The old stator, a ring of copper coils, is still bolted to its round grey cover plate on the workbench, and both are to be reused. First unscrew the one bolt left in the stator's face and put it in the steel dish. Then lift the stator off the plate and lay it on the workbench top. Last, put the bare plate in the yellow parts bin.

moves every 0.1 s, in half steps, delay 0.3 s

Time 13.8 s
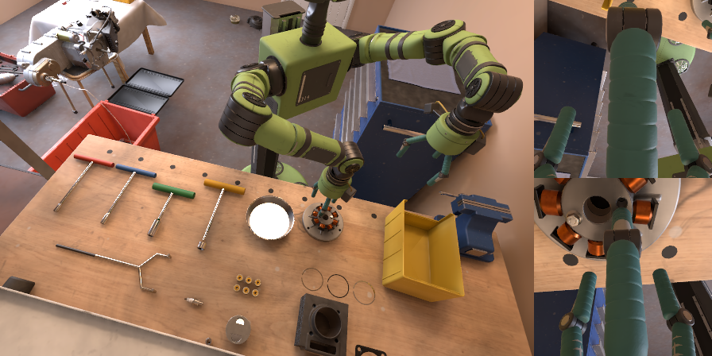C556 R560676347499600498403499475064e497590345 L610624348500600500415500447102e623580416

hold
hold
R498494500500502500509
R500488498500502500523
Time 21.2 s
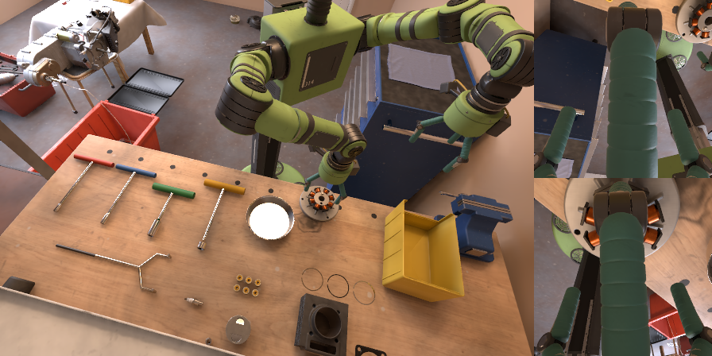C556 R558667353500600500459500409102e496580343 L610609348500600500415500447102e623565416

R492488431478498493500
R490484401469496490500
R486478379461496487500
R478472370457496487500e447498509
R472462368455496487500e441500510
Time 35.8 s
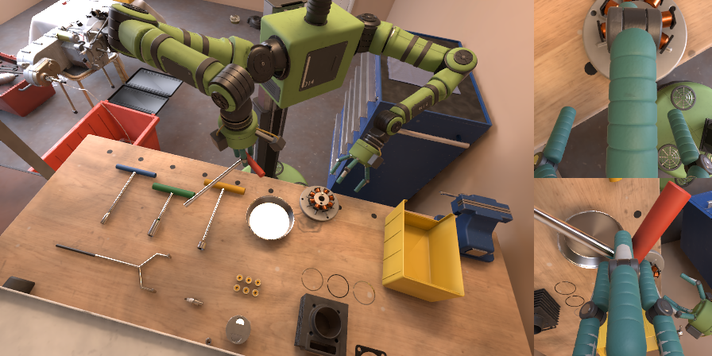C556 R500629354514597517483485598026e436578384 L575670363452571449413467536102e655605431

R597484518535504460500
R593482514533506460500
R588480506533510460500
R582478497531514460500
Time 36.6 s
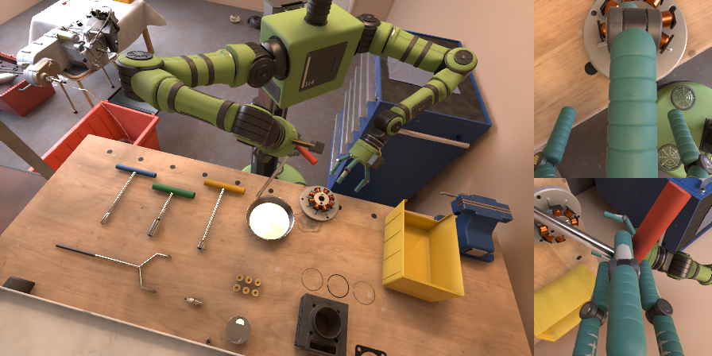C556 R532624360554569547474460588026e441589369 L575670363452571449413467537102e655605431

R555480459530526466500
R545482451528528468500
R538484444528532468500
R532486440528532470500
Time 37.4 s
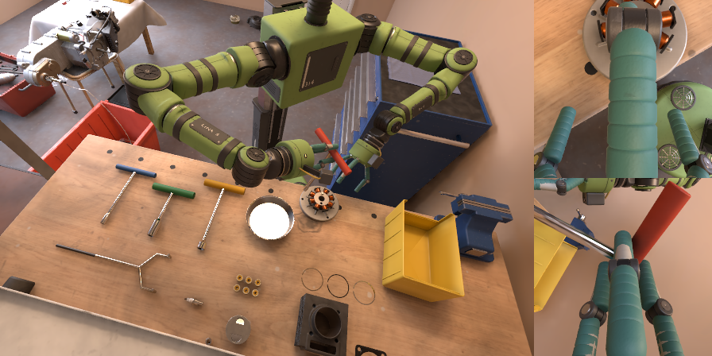C556 R549617347587525543477443579026e444593364 L575670363452571449413467537102e655605431

R527532512
R521528515
R513518513
hold
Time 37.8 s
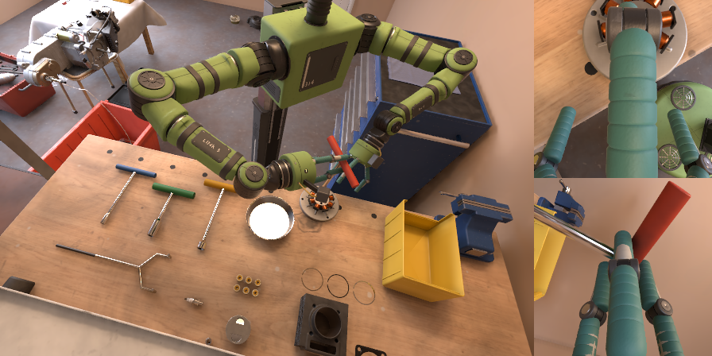C556 R554620344593513536479438576026e447594362 L575670362452571449413467537102e655605431

hold
R500500500502500500500
hold
hold
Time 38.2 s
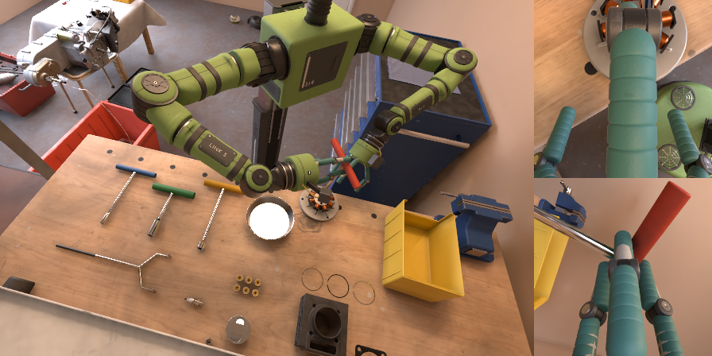C556 R557623345593512535479438576026e447594361 L575670363452571449413467537102e655605431

R498510500502500498500
R496518500504498496500
R496524500
R498522500
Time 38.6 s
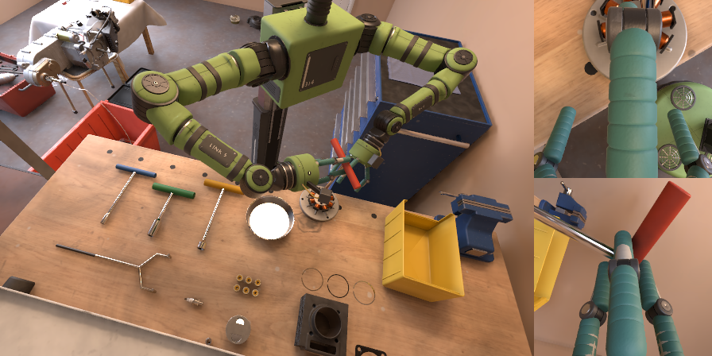C556 R557623345593512535479438575026e448594361 L575670363452571449413467537102e655605431

R500518500
R500514500
R500514502
R500512504500498498500
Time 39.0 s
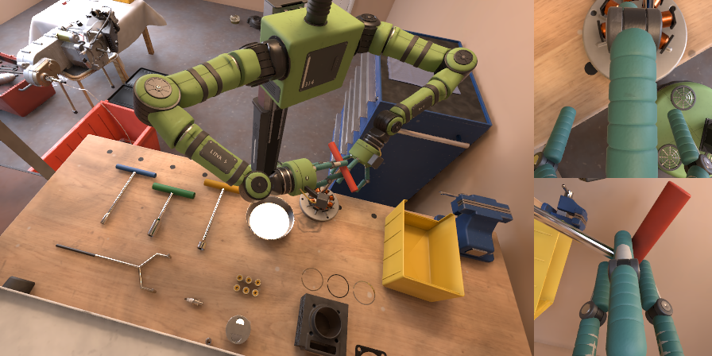C556 R556627345593510536478437574026e449595359 L575670362452571449413467537102e655605431

R501510508500486496500
R503506512500470494500
R505504514498458494500e575464451
R507504512500458494500e583462451
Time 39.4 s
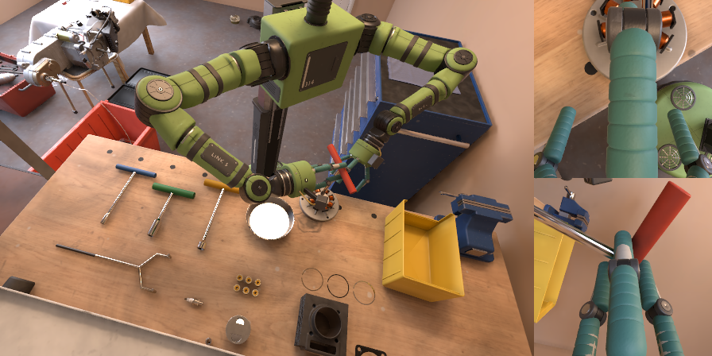C556 R556629346591508540474437573026e450595358 L575670363452571449413467537102e655605431

R505504512500480498500e544474477
R501504508500510504500
R497504508499532508500
R495504508501544508500
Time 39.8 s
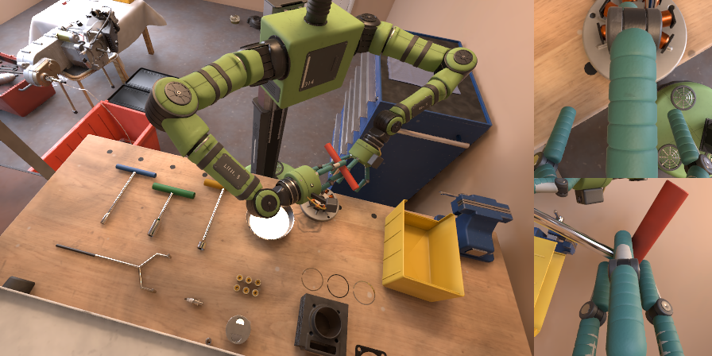C556 R557629347584506555460438568026e461590351 L575671362452571449413467537102e655605431

R496502506503546510500
R498502504505542508500
R502502502506518502500
R502502502504492498500
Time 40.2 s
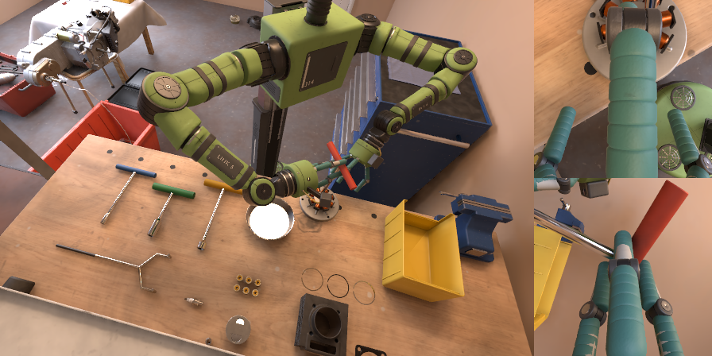C556 R557629348592510537477438575027e450593359 L575670363452571449413467537102e655605431

R505500514496482498500
R508498533486484501500
R509498547476492504500
R507500551474496504500
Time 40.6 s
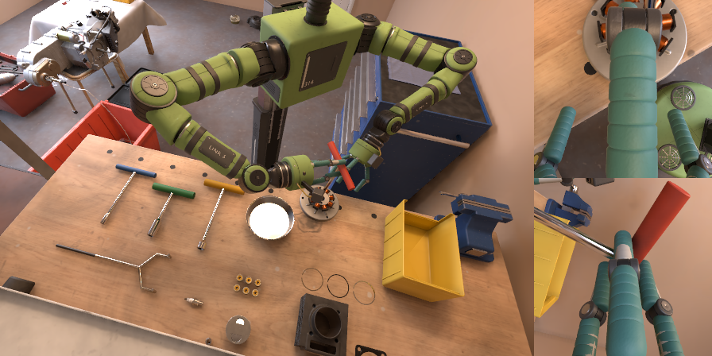C556 R557629348594511533480438576027e448594361 L575670363452571449413467537102e655605431

R504504534482498503500
R501504516
R498506500500498502500
R499506492
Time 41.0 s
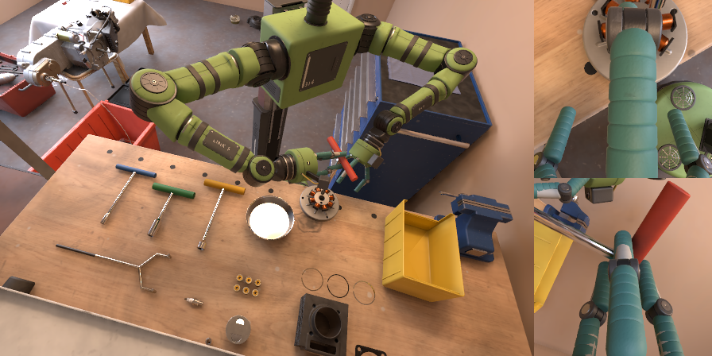C556 R558629355593518533479450584026e446594363 L575670363452571449413467537102e655605431

hold
hold
hold
R500506496500500502528
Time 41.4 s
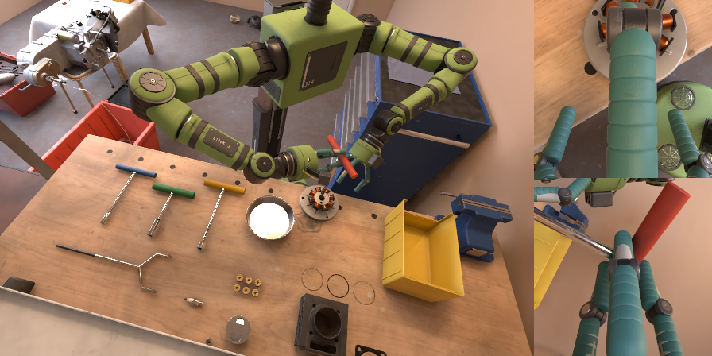C556 R558629355592518534478450584026e446594363 L575670363452571449413467537102e655605431

hold
hold
hold
R498498500
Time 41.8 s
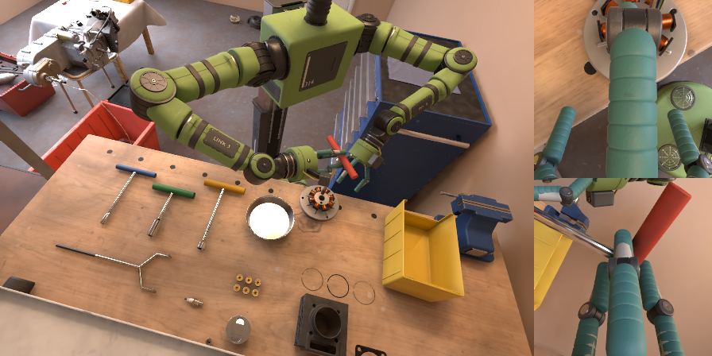C556 R558630355592518534479450584046e446594362 L575670363452571449413467537102e655605431

R488498497
R478496493500500500504e477522519
R461494483e462546534
R451492481500500502503e455598543
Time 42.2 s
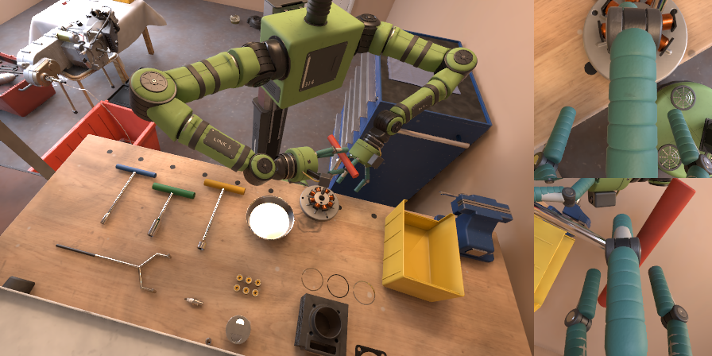C556 R558630355592518534479450584055e446594363 L575670363452571449413467537102e655605431

R449504477501502508500e459616547
R456520475505508518500e475600539
R468540470506514528500e486552525 L502496502
R480552469508518537505 L508488503502500498500
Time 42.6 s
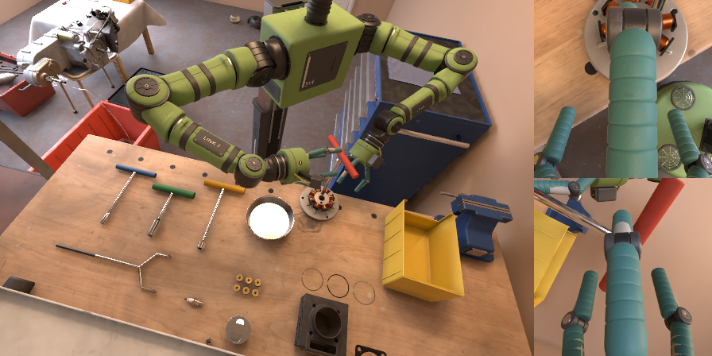C556 R551629352592519534479450584061e439607369 L575670363452571449413467537102e655605431

R490560471507518541500 L516474507506498496500e498454502
R492562473507518543500 L523458512510498493500e498428506
R494564474507518543500 L531438516515496489500e493404512
R492564473509518543506 L541422521519494483500
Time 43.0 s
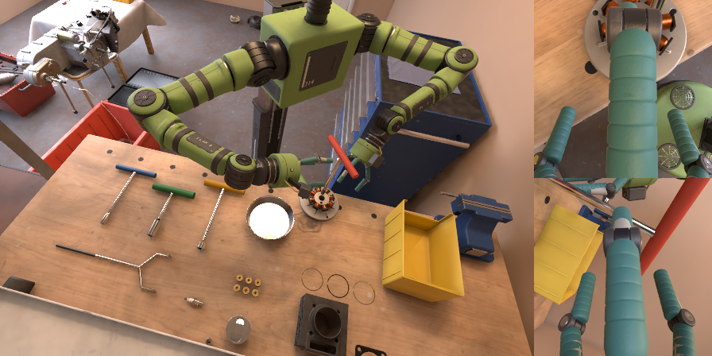C556 R546636347590535527497444583066e438612372 L576669363453572449412468536102e655602432

R492562473509520545500 L546410525521494481500
R492558475509520545504 L548404527525494480500
R489550481507520545500 L545398523527494480500
R487542485507518543506e532436474 L539396517529494480500
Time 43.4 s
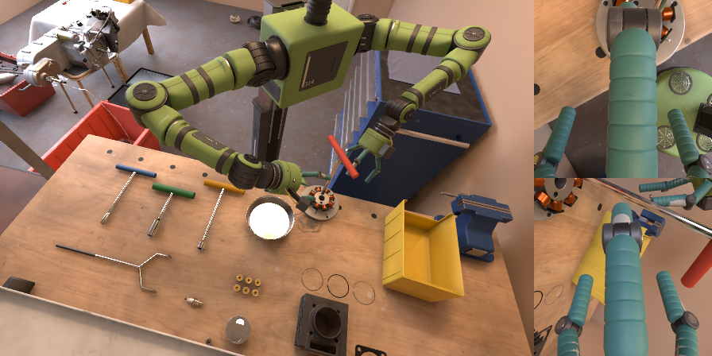C556 R545647343581555521519441579072e440604368 L582657366460580455409472530102e654585435

R485536487507518543500e538434474 L530394508531494478500
R483532487507518543505 L520394501534494474500
R483532489507520543500 L508396493534494474500
R481530491507520543506 L497402486534492474500e423436453
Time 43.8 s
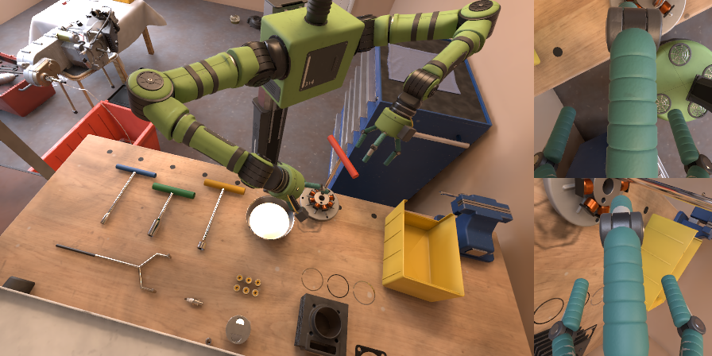C556 R543655340567573516542446573083e446593363 L590640369472590467405479522102e651573439

R481530491509520543500 L483418481532492476500
R483528491509518543505 L467438476525494480500
R485530491509518543500 L450462471521496483500
R488530493507518541500 L436482464515496487500
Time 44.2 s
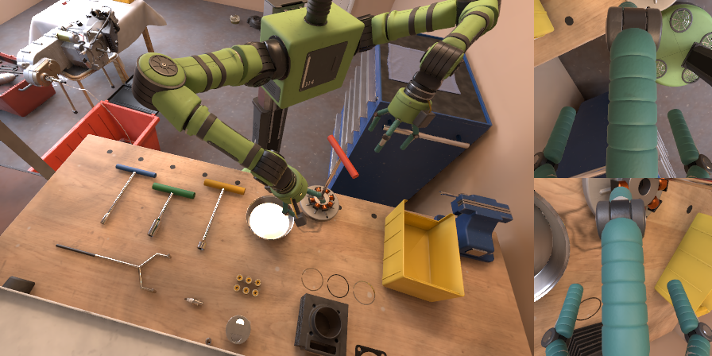C556 R540660338548587513562455564095e456580358 L590623367487598485402489515102e639562432

R502532504506516534500 L428498461513496491500
R521534517504512526500e586476475 L424506459508498493500e412502440
R546536533503506516500e578496471 L428508463506498494500
R563538542e570514468 L438506468504498494500
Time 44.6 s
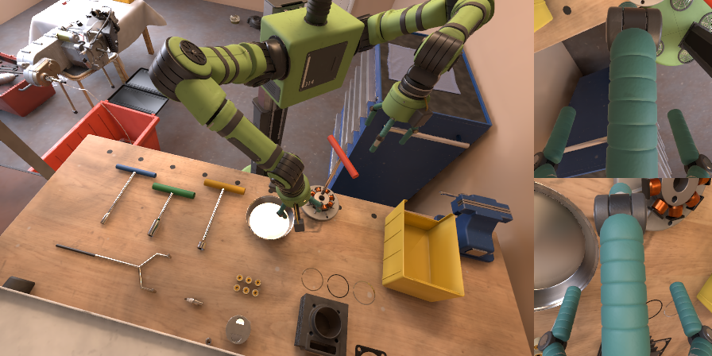C556 R538666338526595514579470554100e470570354 L579619361496600496401497512102e625560421

R563532542e554524471 L453504477504498496500
R552524535e535526478 L467504484
R533514522e517520487
L490502495
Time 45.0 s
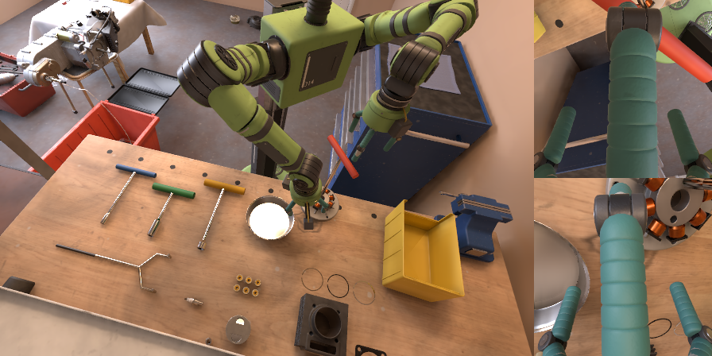C556 R546671343521597514581474552100e483571349 L570619356499600499401500511102e612561413

L496500500500500500500
R502500500 L498500500
L500500500
hold
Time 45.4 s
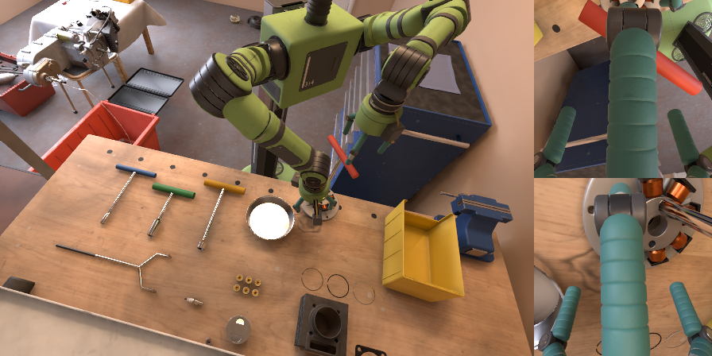C556 R551673346522597514581474552100e485573347 L567620355500600500401500511102e609562412

hold
R502504502
R506508504
R512516507
R515524509
R515530509
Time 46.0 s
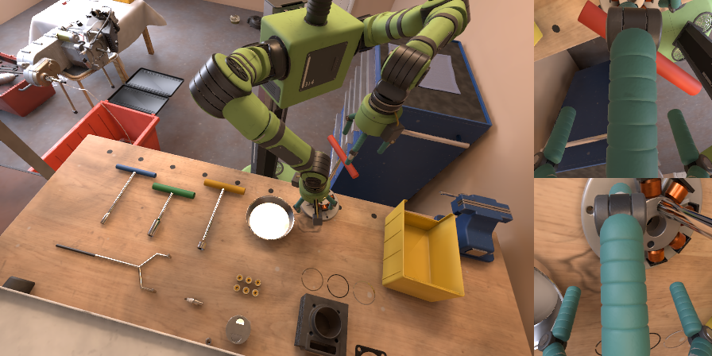C556 R551674346522597514581474552100e486574347 L567620355500600500401500511102e609562412

R513530509e519522487
R508526507e507524488
R504518502e499520492
Re498514496
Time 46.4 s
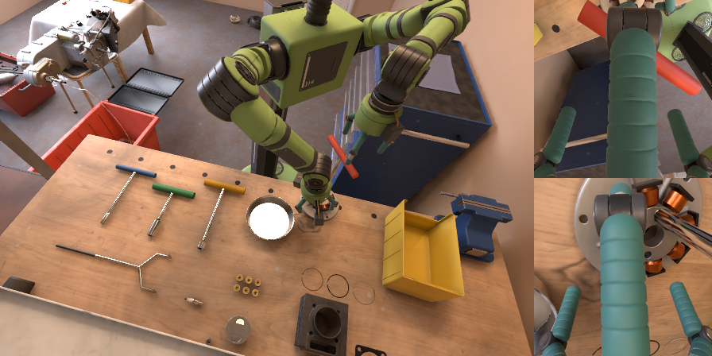C556 R554678348522597514581474552100e490575346 L568620355500600500401500511102e609562412

R502504500
hold
R500500500500500500460
R500500500
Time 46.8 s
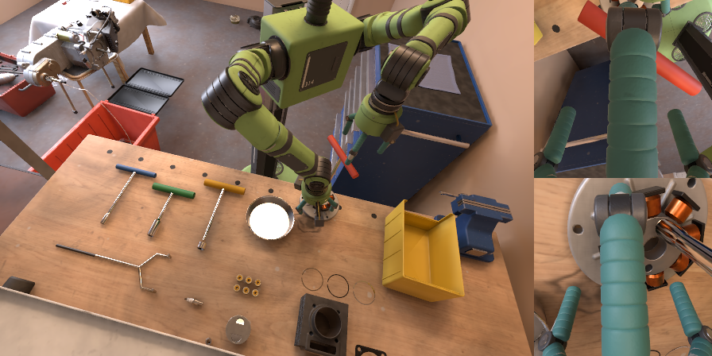C556 R554681348522597514581474552100e490578344 L567620355500600500401500511102e609562412

hold
hold
hold
hold
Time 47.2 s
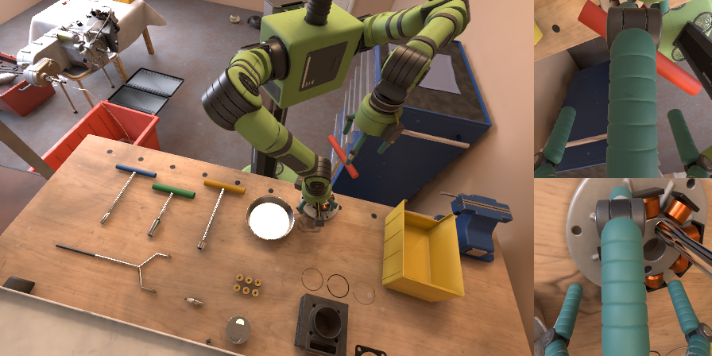C556 R554680348522596514581474552090e490578344 L568620355500600500401500511102e609562412

hold
hold
hold
hold
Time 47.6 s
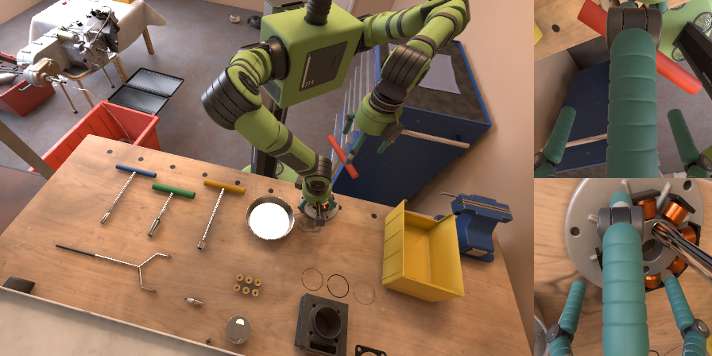C556 R554680348522596514581474552088e490578344 L567620355500600500401500511102e609562412

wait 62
L500514498500498500500
L500530500500496500500
L500548500
L500558500500496500500
L500556500
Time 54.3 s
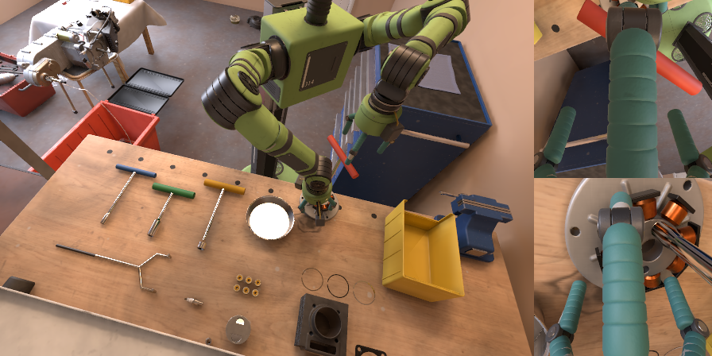C556 R555680348522597514581474553088e490578344 L567622356500600500400500510102e609562411

L500546500500494500500
L500528502500484500500
R498504498500502500500 L500514504500470500500e498490504
R498504498500506500500 L500504506500462500500e495484508
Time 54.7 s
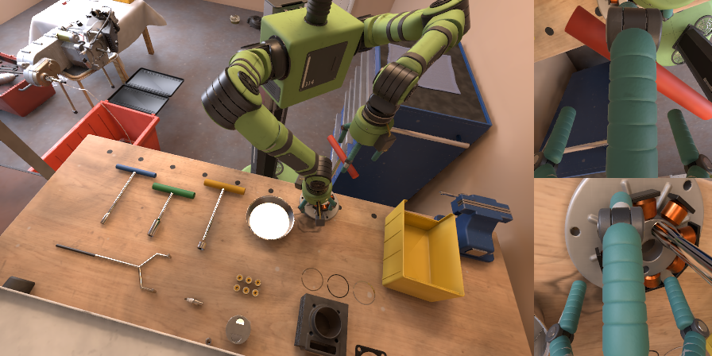C556 R555680348522597514581474553088e490578345 L568631356500600500400500508102e611566410

R498504498500510500500 L499502508500458500500
R498504498500514500500 L497506510500458500500
R498504496500520500500 L497508508502456500500
R498504496500526500500e500494502 L500512506502456500500
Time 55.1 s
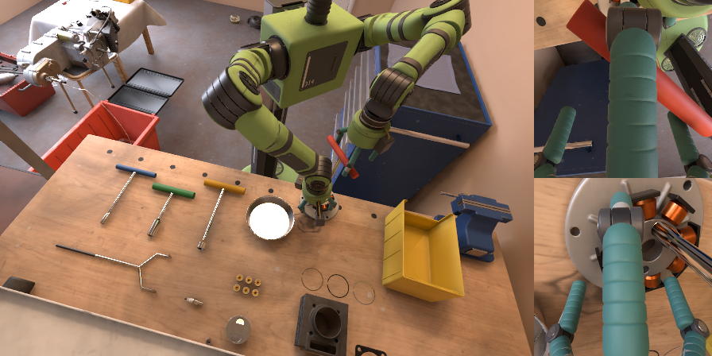C556 R554680348522597514581474553088e490578344 L568632357500600500400500491102e611564411

R496504494500534500500 L498516504502454500500
R496504494500540498500e494496504 L498518504502452500500
R497504492500542498500 L498518504502446500500
R499504492500542498500 L498518506504438498500
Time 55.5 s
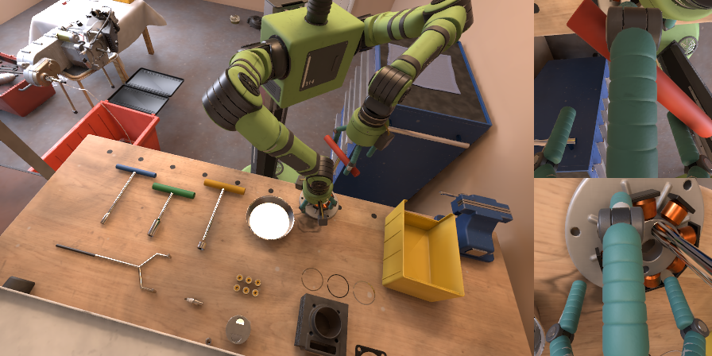C556 R555680349520597515578475557088e490579344 L567632358499600499402499482102e611563412

L498518506504432498500e480486505
L498518506504432498500
L498518504504432498500
R501500486504540500500 L498518504504432498500
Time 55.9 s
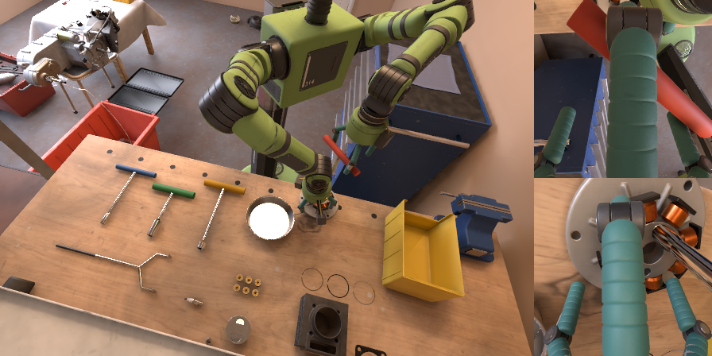C556 R554681350521597514579475556093e489580344 L567632359499600498403498476102e612563412

L498516504506430498500
L496516504506430496500
L496514504506430496500
R501500486504538500500 L496514504506432498500
